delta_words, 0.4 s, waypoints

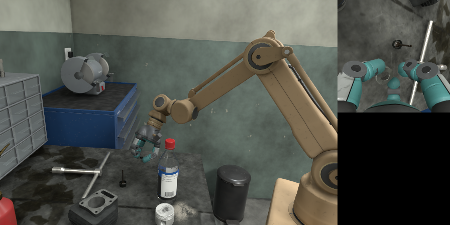R -90 446 798, -39 82 -42, -91 -28 29, 26, tips 0 -26 119, 16 9 116, -22 13 119. Camera 550, 2 32 95, 100 -5 0

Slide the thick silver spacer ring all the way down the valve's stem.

R left 45 up 10 near 45 ccw 17 close 18t500505498i501500500m506495496
